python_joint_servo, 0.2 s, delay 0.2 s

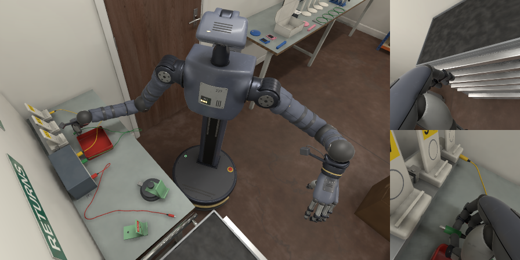R joints -2 29 43 84 -11 -82 83, 305 -729 40, 23 -13 -97, -51 -86 0, 0, tips 18 35 106, 19 55 108, 7 45 61, -10 44 55, -22 42 50. L joints 1 64 31 119 68 -93 14, 432 457 322, 0 0 -100, -100 0 0, 96, tips 15 12 123, 21 -106 124, 4 -106 125, -13 -107 122, -28 -104 102. Torso joints 758. Base. Camera 839 125 1107, -59 -16 -79, -31 95 4
right.servo_j([-0.033, 0.512, 0.749, 1.460, -0.189, -1.425, 1.456])
right.gripper.move(0.000)
right.move_thumb(0.018, 0.035, 0.106)
right.move_index(0.019, 0.055, 0.108)
right.move_middle(0.007, 0.045, 0.061)
right.move_ring(-0.010, 0.044, 0.055)
right.move_little(-0.022, 0.042, 0.050)
left.servo_j([0.024, 1.120, 0.539, 2.070, 1.191, -1.631, 0.237])
left.gripper.move(0.096)
left.move_thumb(0.015, 0.012, 0.123)
left.move_index(0.021, -0.106, 0.124)
left.move_middle(0.004, -0.106, 0.125)
left.move_ring(-0.013, -0.107, 0.122)
left.move_little(-0.028, -0.104, 0.102)
torso.move(0.758)
base.move(0.000, 0.000, 0.000)

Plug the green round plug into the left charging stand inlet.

right.servo_j([0.065, 0.568, 0.692, 1.326, -0.209, -1.407, 1.453])
right.move_thumb(0.019, 0.048, 0.099)
right.move_index(0.022, 0.041, 0.098)
right.move_middle(0.007, 0.045, 0.062)
right.move_ring(-0.011, 0.044, 0.055)
